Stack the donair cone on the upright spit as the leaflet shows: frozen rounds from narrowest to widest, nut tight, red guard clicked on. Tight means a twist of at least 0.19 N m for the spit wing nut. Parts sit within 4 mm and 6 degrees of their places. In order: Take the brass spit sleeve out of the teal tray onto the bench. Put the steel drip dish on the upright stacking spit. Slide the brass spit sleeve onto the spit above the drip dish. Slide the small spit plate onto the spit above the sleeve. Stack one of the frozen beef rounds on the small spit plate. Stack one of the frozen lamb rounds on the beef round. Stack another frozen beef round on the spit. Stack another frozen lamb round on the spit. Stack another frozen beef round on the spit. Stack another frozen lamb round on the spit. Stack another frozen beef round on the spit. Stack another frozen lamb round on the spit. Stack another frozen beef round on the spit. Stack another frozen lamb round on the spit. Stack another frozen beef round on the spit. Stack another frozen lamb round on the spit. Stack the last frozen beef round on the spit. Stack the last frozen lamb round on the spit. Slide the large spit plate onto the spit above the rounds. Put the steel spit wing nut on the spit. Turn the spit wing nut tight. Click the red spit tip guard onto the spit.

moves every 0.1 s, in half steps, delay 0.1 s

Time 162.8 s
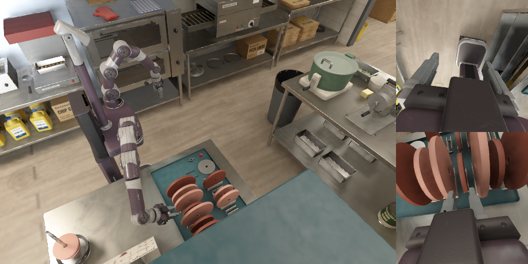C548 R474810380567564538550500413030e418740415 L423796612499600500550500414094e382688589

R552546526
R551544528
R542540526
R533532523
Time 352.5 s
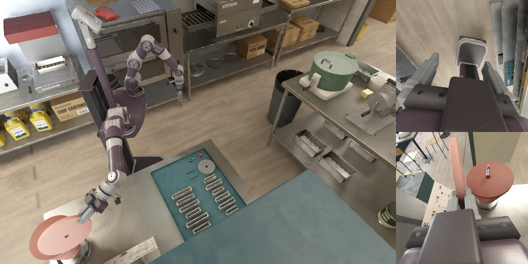C548 R374742344433543440440516578016e397713446 L466796603499600500500500400094e420687605

R471442509466516494500
R472448511465516492500
R472454511465514492500
R472460511465512492500
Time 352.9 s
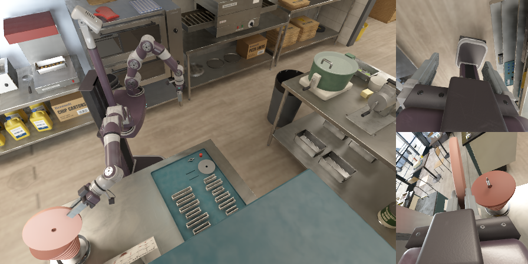C548 R368731346428532438451540578016e396710449 L466796603499600500500500400094e420687605

R472468513465510492500
R474472513465508491500
R474480511464508489500
R474486511464506489500
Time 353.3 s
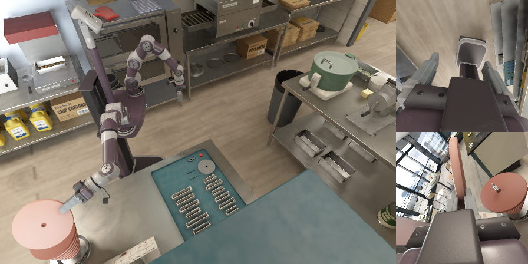C548 R363726348426522437461563567016e393707451 L466796603499600500500500400094e420687604

R474494511466504490500
R474500513466504488500
R474506513465504486500
R474514513465502486500
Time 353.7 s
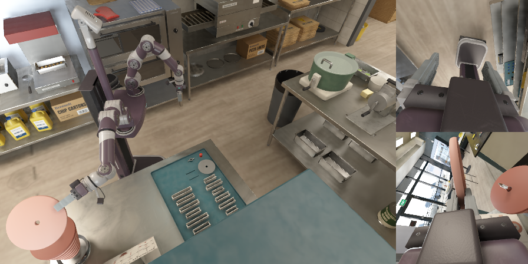C548 R357727349426514434471582550016e390706454 L466796603499600500500500400094e420687604

R474520513467500486500
R476524512469498485500
R478526512472498487500
R480528511474498486500e489522505 Le500498500
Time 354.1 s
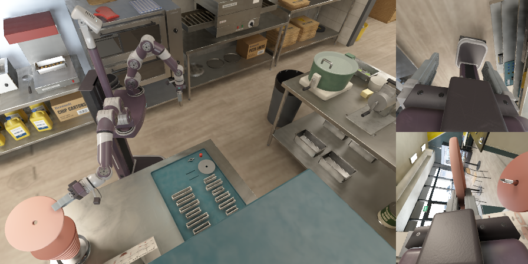C548 R353732351428508431480593532016e388707456 L466796603499600500500500400094e420687604

R478538512473498484500
R476548512471496483500
R476558512470496481500
R478564512472496480500
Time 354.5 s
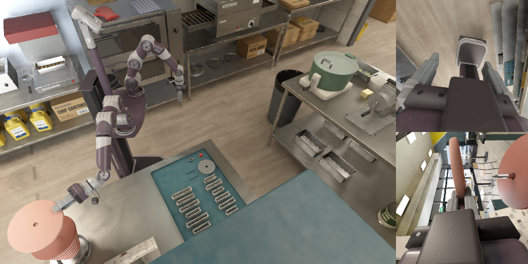C548 R348745353431503427495599509016e385713457 L466796603499600500500500400094e420687604

R486562510482498488500
R494556508491500496500
R500530506
R501506504
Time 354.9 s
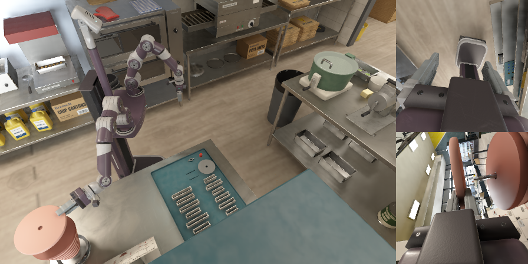C548 R346757354432502427501600501016e384720455 L466796603499600500500500400094e420687604

hold
hold
hold
hold
hold
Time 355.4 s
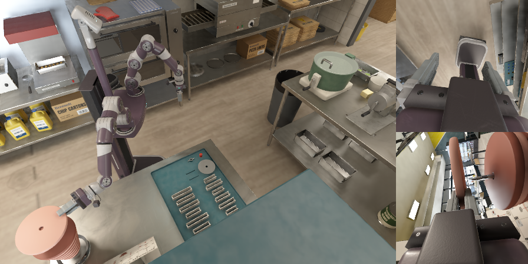C548 R346757354432502427501600501016e384720455 L466796603499600500500500400094e420687604

R501492504
hold
hold
hold
R501508504495500503500
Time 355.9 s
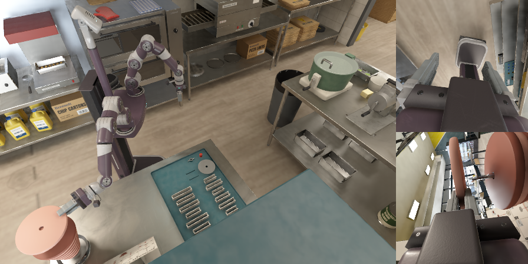C548 R346757354432502427501600501016e384719455 L466796603499600500500500400094e420687604

R503524503
R503532503495500503500
R501532504
R500536506
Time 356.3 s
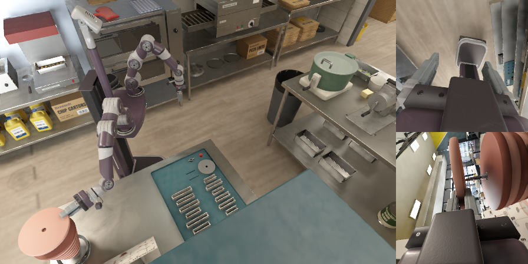C548 R347764354432500427500600499016e384725452 L466796603499600500500500400094e420687604

R499534504500500500500
R501534504503498497500
R501534504503498497500
R499520504500500500500
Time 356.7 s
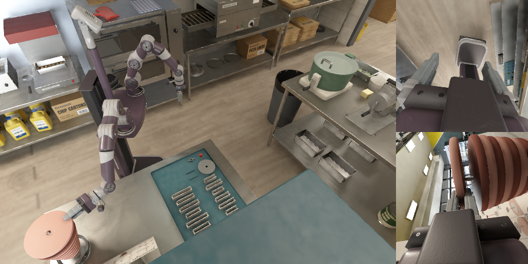C548 R347773354433504426503600503016e384728451 L466796603499600500500500400094e420687604

hold
R501494504498500500500
hold
hold
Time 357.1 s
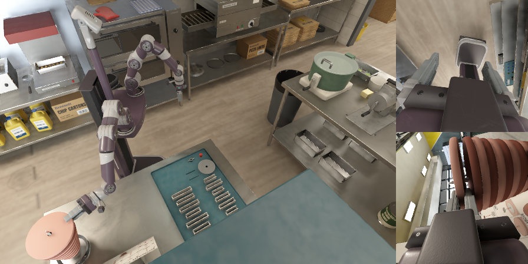C548 R346774354432505427504600503016e384729451 L466796603499600500500500400094e420687604

R501496504498500500510
R501496504500500500506
hold
hold
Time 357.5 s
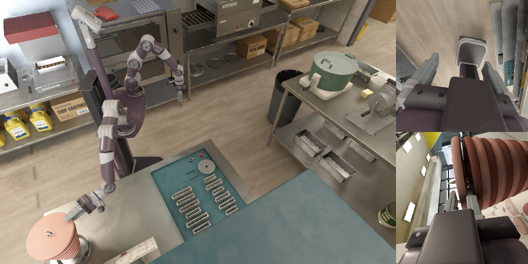C548 R347774354432506427504600504022e384728451 L466796604499600500500500400094e420687604

R502496508
R516496523
R535492539498500500496
R548480552
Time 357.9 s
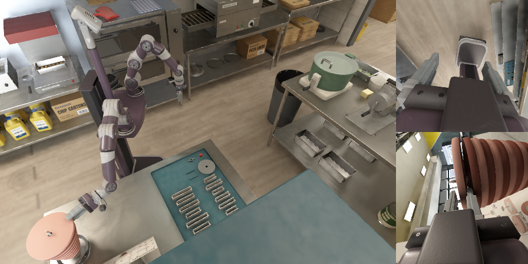C548 R350774358432505426504600503019e386726453 L466796603499600500500500400094e420687604

R556470558498498500500
R566480549498486500500
R573498533497474503500
R572512523497468503500
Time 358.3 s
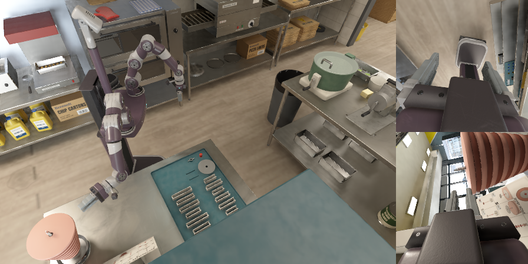C548 R364770368441503420503600501018e391720462 L466796604499600500500500400094e420687604

R573518518496464501500
R573520520496462501500
R574520522496462501500
R574520524499462502500
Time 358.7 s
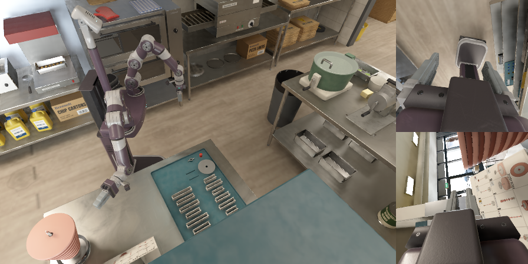C548 R380774372464500407501600499018e392720466 L466796603499600500500500400094e420687604

R575522526500462502500
R575524528500462502500
R576524530502460501500
R576522532502460501500
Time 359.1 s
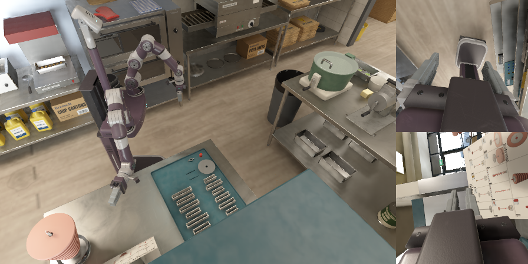C548 R395779377488499401500600499018e393721469 L466796604499600500500500400094e420687604

R577524536505462503500
R578524538507462502500
R574524539507462502500
R565522535507466502500
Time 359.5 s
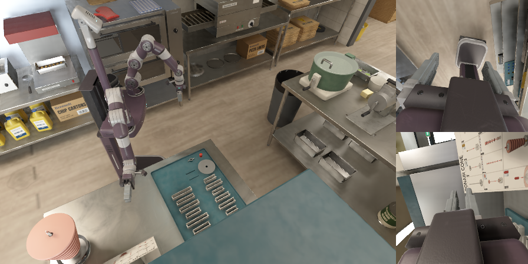C548 R412784384515503401498600502018e394721471 L466796604499600500500500400094e420687604

R558520533505470503500
R561520536507470504500
R564522541510466506500
R567524545510464506500
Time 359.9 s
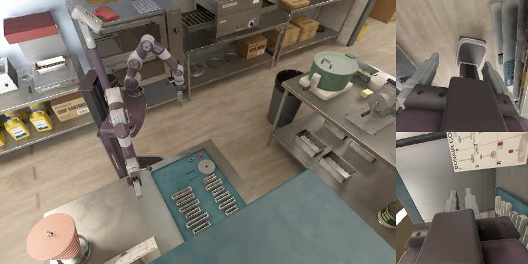C548 R427789392540509409493600507018e395721472 L466796604499600500500500400094e420687604

R570526548510464508500
R569526550511464510500
R567526551513464509500
R565526551513464509500
